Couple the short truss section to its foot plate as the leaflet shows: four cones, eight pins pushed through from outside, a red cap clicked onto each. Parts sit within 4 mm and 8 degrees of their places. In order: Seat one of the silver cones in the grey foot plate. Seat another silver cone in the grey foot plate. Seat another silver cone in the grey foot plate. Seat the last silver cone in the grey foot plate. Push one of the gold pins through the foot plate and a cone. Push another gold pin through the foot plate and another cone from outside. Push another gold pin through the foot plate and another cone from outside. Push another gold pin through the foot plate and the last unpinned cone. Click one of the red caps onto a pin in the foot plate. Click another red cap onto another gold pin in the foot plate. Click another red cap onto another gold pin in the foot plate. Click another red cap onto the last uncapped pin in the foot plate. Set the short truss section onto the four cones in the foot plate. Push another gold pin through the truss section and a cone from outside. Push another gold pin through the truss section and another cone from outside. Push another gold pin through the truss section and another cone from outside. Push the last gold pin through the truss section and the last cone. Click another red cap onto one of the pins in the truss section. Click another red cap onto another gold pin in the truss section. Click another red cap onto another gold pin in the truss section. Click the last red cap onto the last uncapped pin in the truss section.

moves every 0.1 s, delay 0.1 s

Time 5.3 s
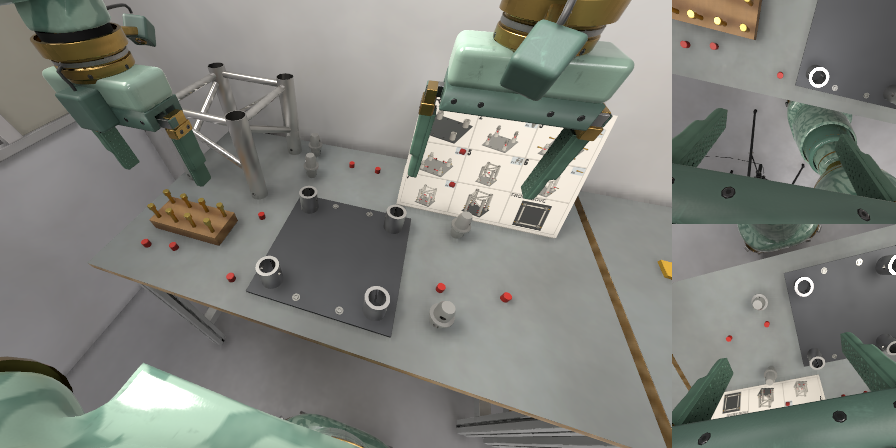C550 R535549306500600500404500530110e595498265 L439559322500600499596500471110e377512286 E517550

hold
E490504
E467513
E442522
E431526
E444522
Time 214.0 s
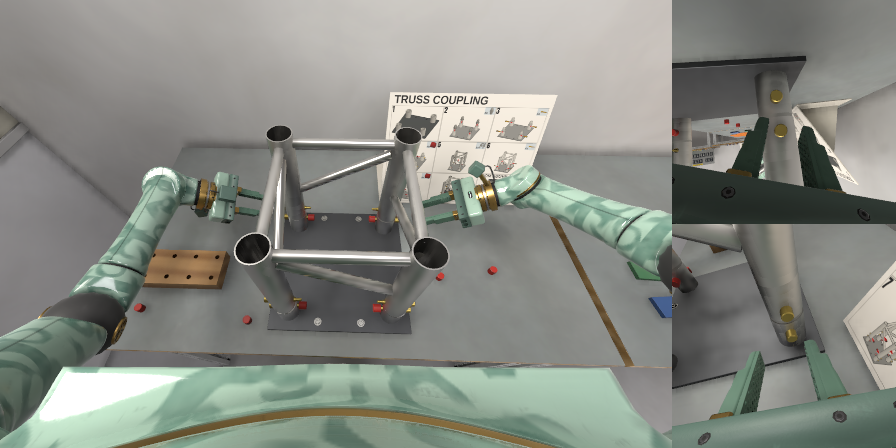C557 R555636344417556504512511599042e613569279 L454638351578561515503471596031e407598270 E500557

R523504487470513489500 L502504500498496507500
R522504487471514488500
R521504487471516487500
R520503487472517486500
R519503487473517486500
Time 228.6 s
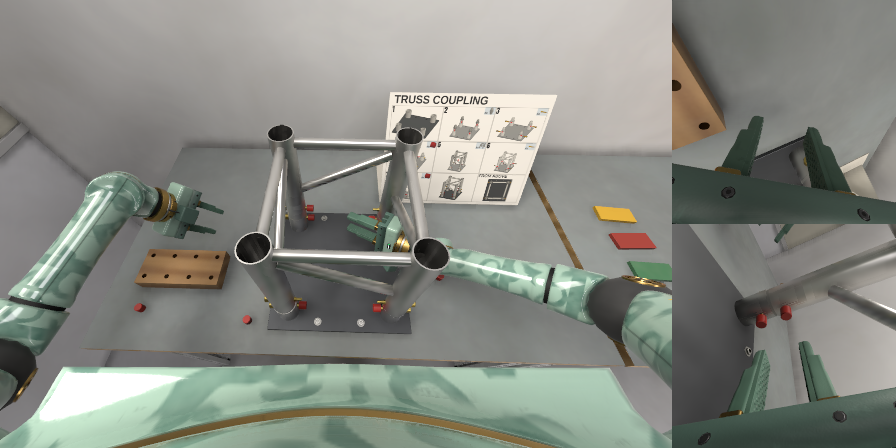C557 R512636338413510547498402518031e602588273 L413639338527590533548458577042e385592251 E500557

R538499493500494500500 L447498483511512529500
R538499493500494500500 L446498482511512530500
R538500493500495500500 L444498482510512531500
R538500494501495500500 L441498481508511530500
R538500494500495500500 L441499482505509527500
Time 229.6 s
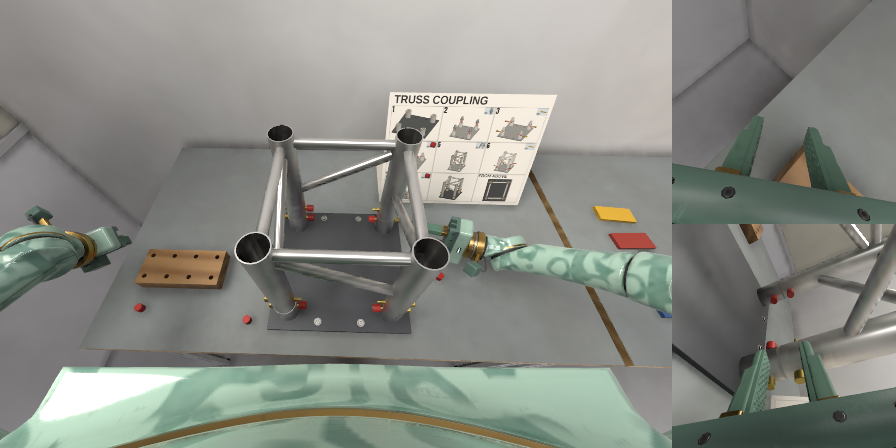C557 R542636333407511534495402517031e615575272 L363639323472582550587500549042e369572227 E500557

L492501498
hold
hold
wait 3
R499500500 L499500500
hold
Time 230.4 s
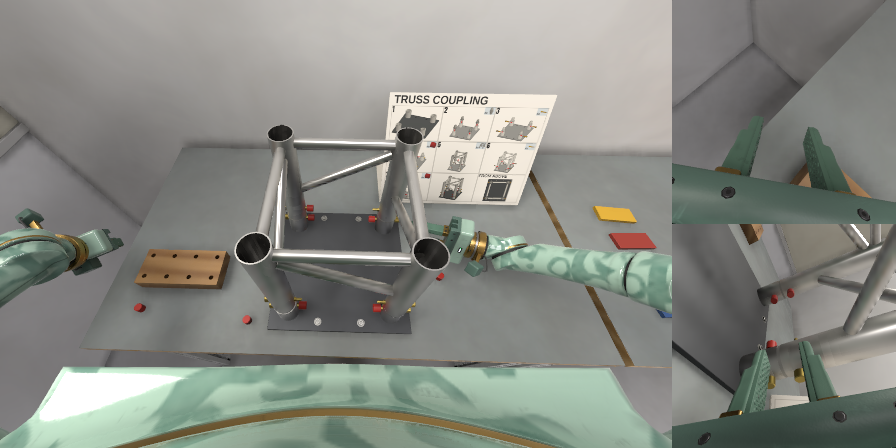C557 R542636333407511534495402517031e614575272 L361639322471582550587500550042e368572227 E500557

L500500500
hold
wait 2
B494497499
B484491498
R501498497 B473486497
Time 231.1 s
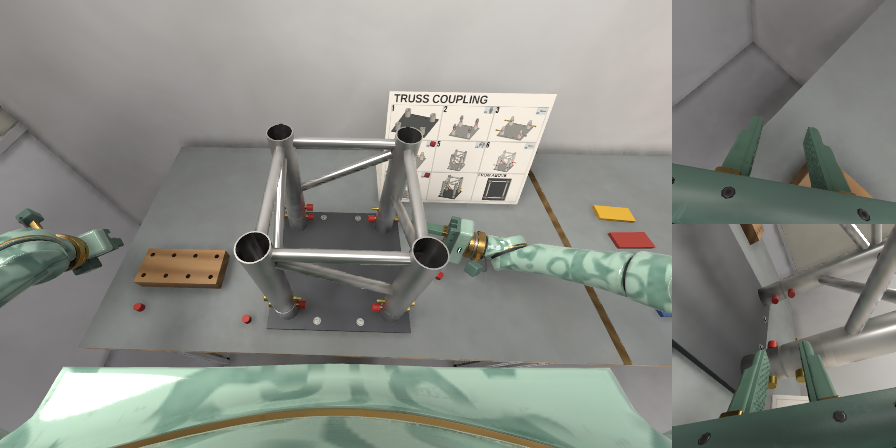C557 R542636333407511534495402517031e614575273 L361639322472582550587500550042e368572227 E500557

B464482497
B457478496
B454476496
B456477496
B459479496
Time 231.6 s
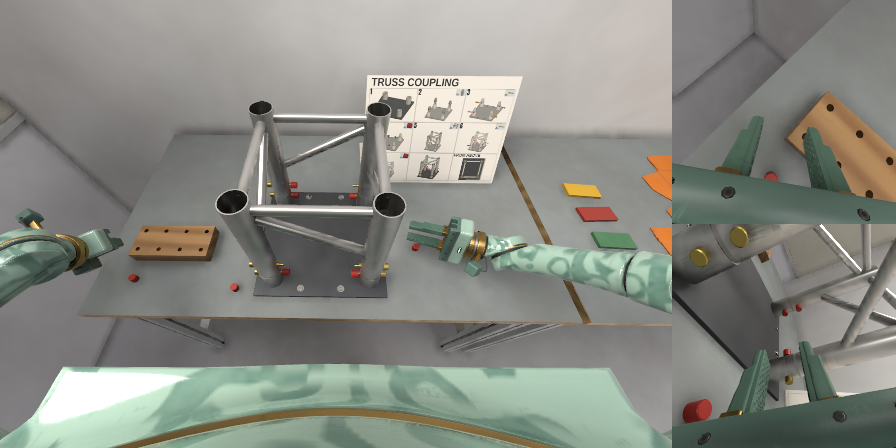C557 R542636333407511534495402517031e613575275 L361639323471582550587500550042e367572229 E500557

B465482496
B475487497
B486492499
hold
hold
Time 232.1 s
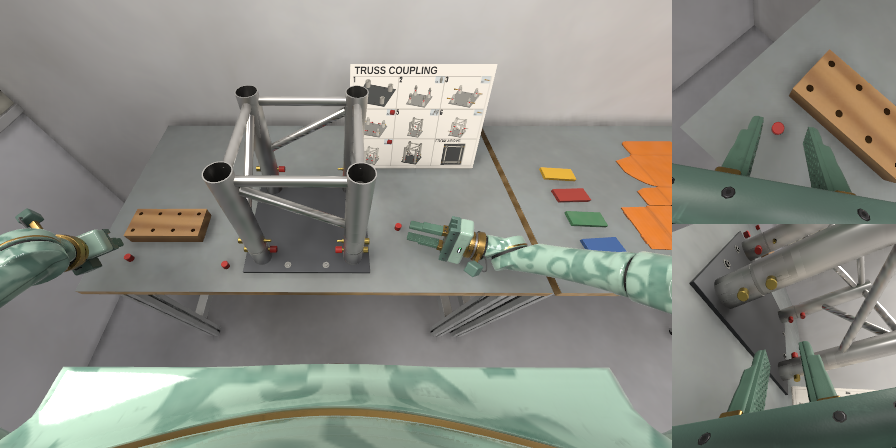C557 R542636333407510534495402517031e614575272 L361639323471582550587500550042e368572227 E500557

hold
hold
hold
hold
L500502500
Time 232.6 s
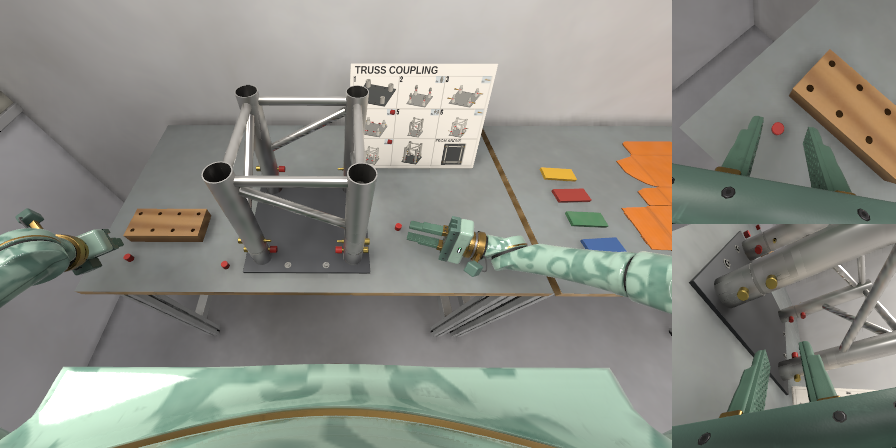C557 R542636333407511534495402517031e615575272 L361639322471582550587500550042e368572227 E500557

L500510499
L500518498
L499521498
L499518499
L500511499
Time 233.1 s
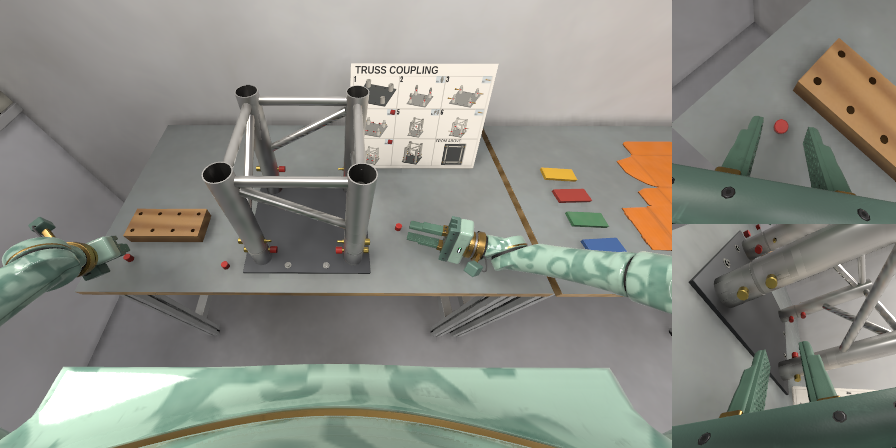C557 R542636333407511534495402517031e615575272 L361647322471582550587500550042e371577227 E500557

hold
hold
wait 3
L499499499
hold
L499499499
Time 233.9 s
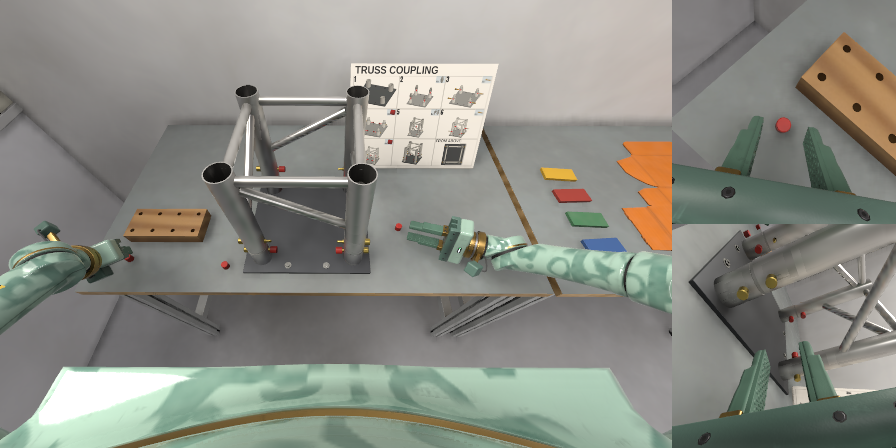C557 R542636333407511534495402517031e615575272 L361648322471582550587500550042e372577227 E500557

hold
hold
L500507504
L499515507499500499500
L499519508
L498517506
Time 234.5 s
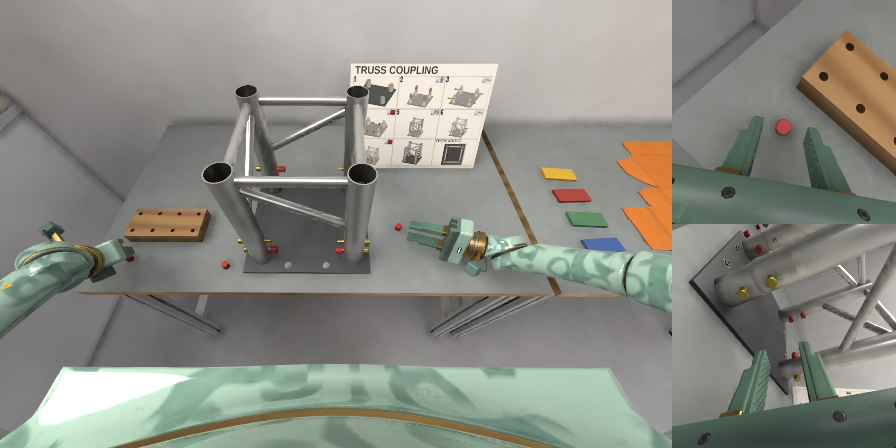C557 R542636333407511534495402517031e615575272 L360652323472582549587500550042e374581230 E500557

L498514504
L499509502
hold
L500501500
hold
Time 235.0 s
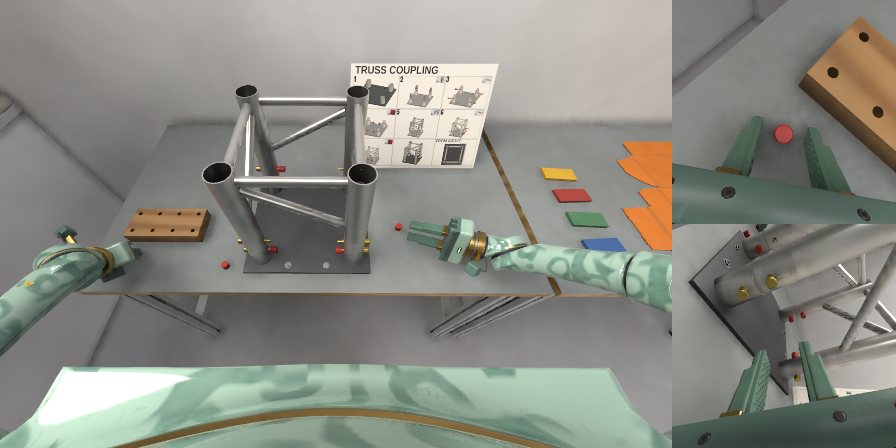C557 R542636333407511534495402517031e615575272 L359658325472582549587500550042e376584232 E500557

L500500500501499500460
L500499500501499500460
L500499500500500500476
hold
hold
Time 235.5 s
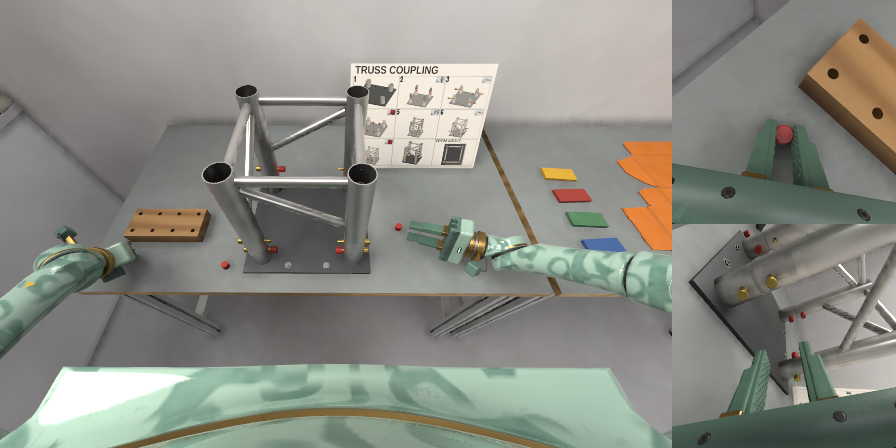C557 R542636333407511534495402517031e615575272 L359658325472582549587500550017e376584232 E500557

hold
R495500498501501500469 L500492499
R488500495502502500500 L501484499
R479500493506505501500 L504481498501500498500
R473500492510509502500 L510483496502500494500
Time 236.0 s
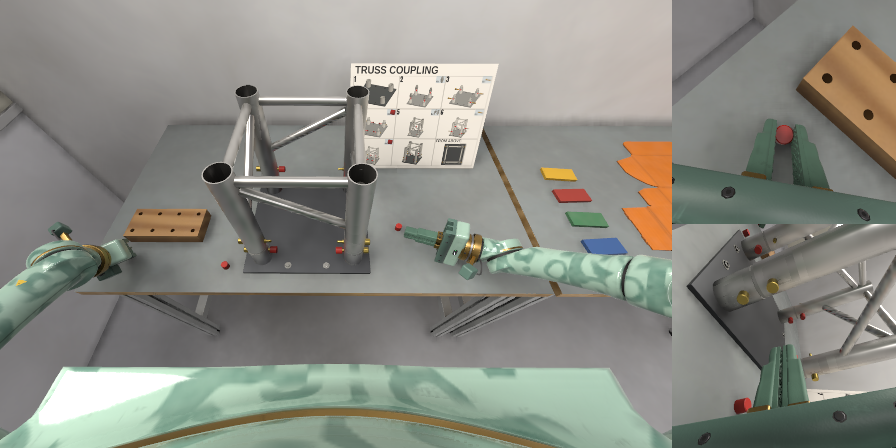C557 R536636331409507540497401511000e614577270 L360651325473582550587497550017e374581230 E500557

R472500491511510503500 L526487492505500486500
R476499491509509502500 L542490490508501478500
R482500493506506501500 L558491487509503471500
R488500496 L568491486509505467500
R494500498 L573491486507505466500
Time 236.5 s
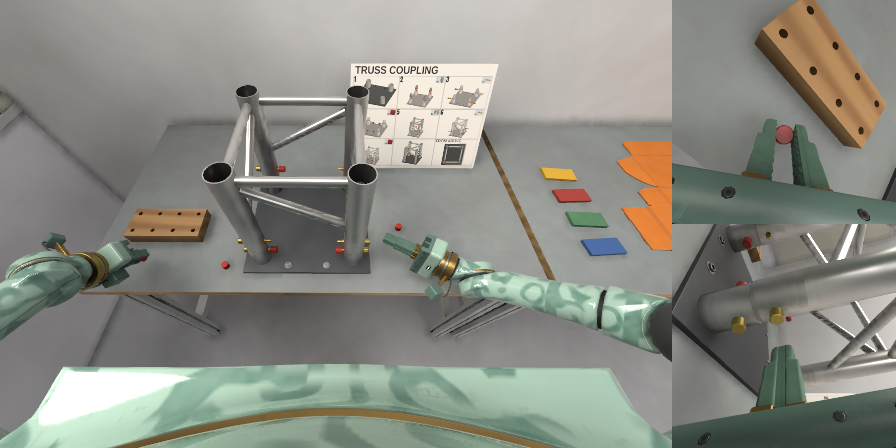C557 R526636328413500550500400500000e611586264 L384647319508579560579458545017e370574221 E500557

L574491486503505467500
L573490486499503469500
L573490485496502470500
L573491485493501471500
L572491486492500473500
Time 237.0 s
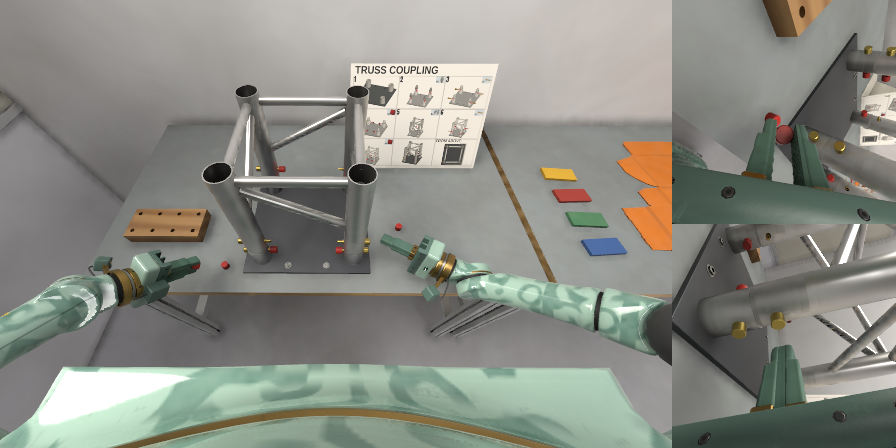C557 R525636328413500550500400500000e611586263 L426642311553563557542422547017e369572223 E500557

L572490487491500475500
L573490487491500476500
L572491488491500478500
L571491490492500480500e531538499
L571492493492501482500e537539501
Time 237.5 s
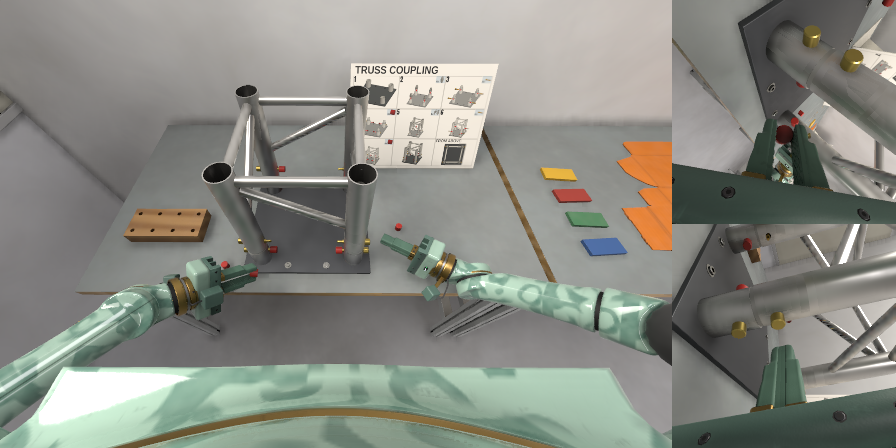C557 R525636328413500550500400500000e611586263 L463638305574545549510420560017e381588222 E500557

L567492497494502485500e539536506
L557494504496502489500e536531511
L544497511497502492500e532525515
L531499522
L521500532
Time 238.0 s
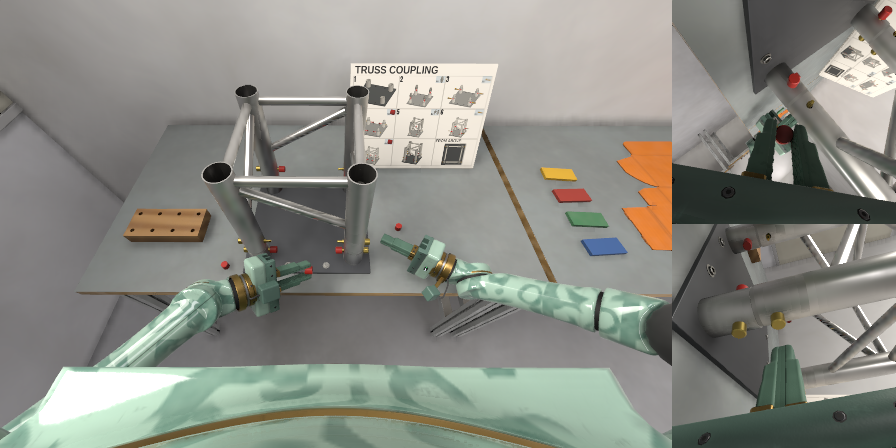C557 R525636328413500550500400500000e611586263 L486637309582536544499423564017e398604229 E500557

L516502536
L514502536500500500500
L510501528
L506501518
L503500508
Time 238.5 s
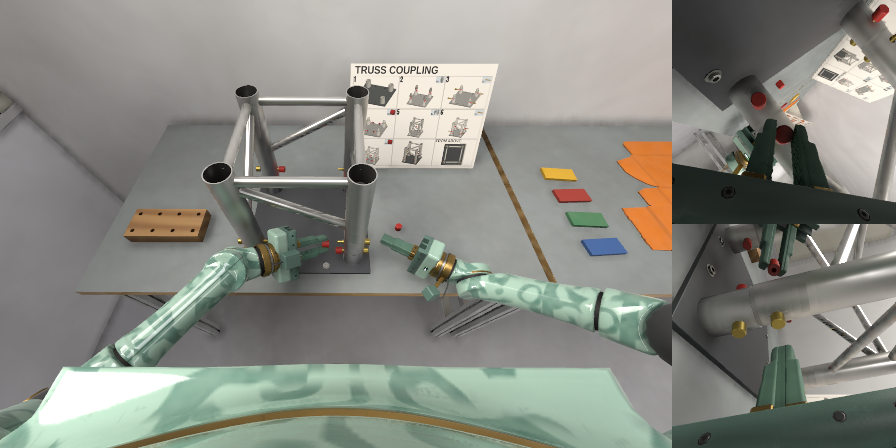C557 R525636328413500550500400500000e611586263 L492638325582536544499424564017e407607242 E500557

hold
hold
hold
R495500499500501500500 L502502499500501501500
R491500498 L505503499
R489500498 L508502499500501501500
